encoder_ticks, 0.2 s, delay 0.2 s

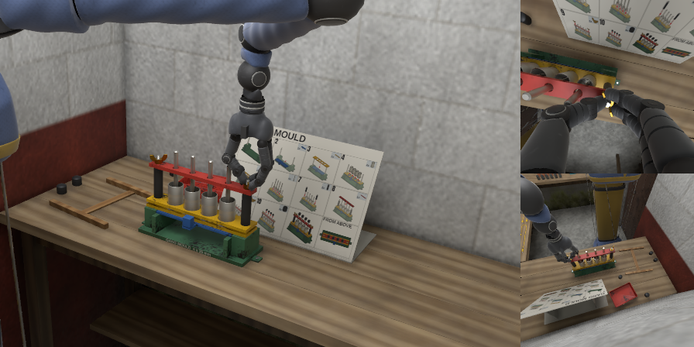R joints 100 57 -119 115 -68 -4 -140, 653 -375 217, 1 1 -100, 26 -96 0, 0, tips 0 -12 173, 15 5 175, -15 17 178. Torso joints 887. Base. Camera -565 -1237 860, 76 52 -39, 58 -81 6
3190,2694,689,3351,1272,2005,459,0,0,-12,173,15,5,175,-15,17,178,887,0,0,2048

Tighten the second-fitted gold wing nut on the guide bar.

3180,2696,699,3352,1265,1999,577,0,0,2,167,15,-6,171,-15,-7,167,887,0,0,2048
